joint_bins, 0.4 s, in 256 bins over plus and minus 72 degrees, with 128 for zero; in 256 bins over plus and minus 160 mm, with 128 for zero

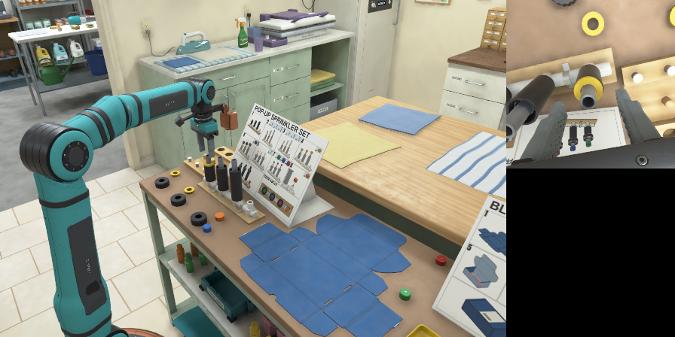R joints -2 2 96 0 82 24, 679 20 153, 0 0 -100, 38 92 0, 55. Base. Camera -327 -784 793, 74 45 -49, 50 -87 -4

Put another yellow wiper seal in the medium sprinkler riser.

115 131 126 128 127 141 127 128 128 128
